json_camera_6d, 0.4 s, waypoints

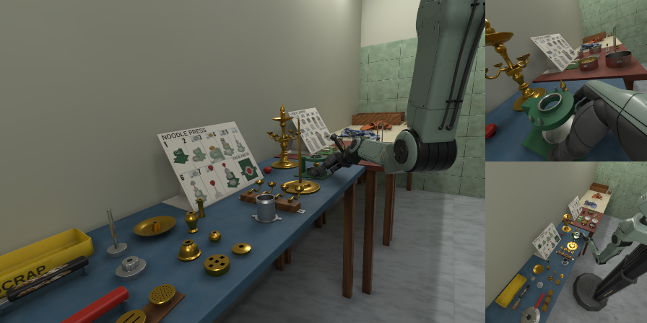R 348 36 1153, -61 55 56, 53 -24 81, 67, tips 20 -3 149, 19 113 150, 8 52 82, -14 51 72. Base. Camera 357, -8 -97 -23
{"arm": {"position": [0.348, 0.036, 1.153], "rotation": [-0.583, -0.798, 0.151, 0.533, -0.236, 0.813], "gripper": 0.067, "thumb": [0.020, -0.003, 0.149], "index": [0.019, 0.113, 0.150], "middle": [0.008, 0.052, 0.082], "ring": [-0.014, 0.051, 0.072]}, "base": [0.000, 0.000, 0.000]}

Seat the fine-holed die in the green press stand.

{"arm": {"position": [0.352, 0.035, 1.150], "rotation": [-0.583, -0.799, 0.150, 0.533, -0.236, 0.813], "gripper": 0.066, "thumb": [0.019, -0.002, 0.149], "index": [0.019, 0.114, 0.150], "middle": [0.008, 0.052, 0.088], "ring": [-0.013, 0.048, 0.079]}, "base": [0.000, 0.000, 0.000]}
